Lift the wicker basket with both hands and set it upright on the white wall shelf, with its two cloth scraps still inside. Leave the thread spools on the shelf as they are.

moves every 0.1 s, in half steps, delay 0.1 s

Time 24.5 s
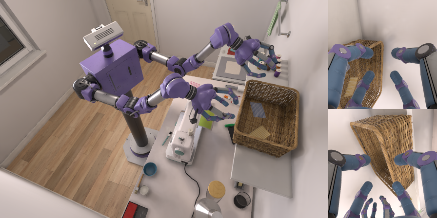C553 R553667370586550486498531595072t500454679i546500679m500546679r454500679 L610656423578549461563441551058t500539679i539500679m500461679r461500679

R439490487 L445482525
R455492492 L458488520500500500500
R467494493 L470492516
R479498495 L484496508
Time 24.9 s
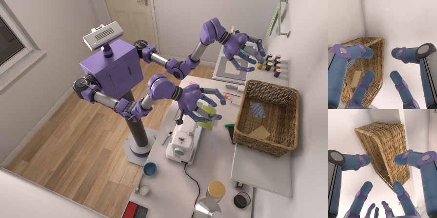C553 R540664368586549485499531595072t500454679i546500679m500546679r454500679 L598651429579547461561440551058t500539679i539500679m500461679r461500679

hold
L500500500
hold
hold
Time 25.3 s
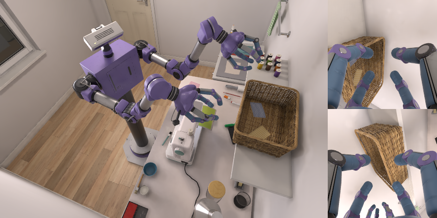C553 R537664367586550486498531595072t500454679i546500679m500546679r454500679 L596651430579548461561440551058t500539679i539500679m500461679r461500679

hold
hold
hold
hold
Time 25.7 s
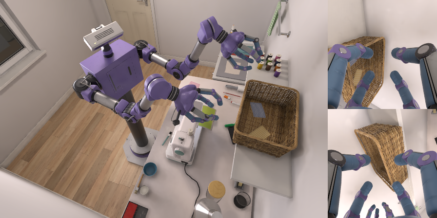C553 R537664367586550486498531595072t500454679i546500679m500546679r454500679 L596651430579548461561440551058t500539679i539500679m500461679r461500679

hold
hold
hold
hold
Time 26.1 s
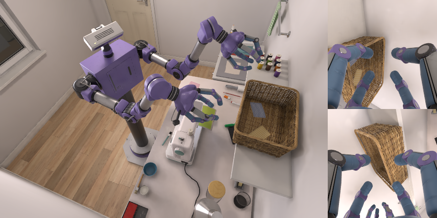C553 R537664367586550486498531595072t500454679i546500679m500546679r454500679 L596651430579548461561440551058t500539679i539500679m500461679r461500679

done
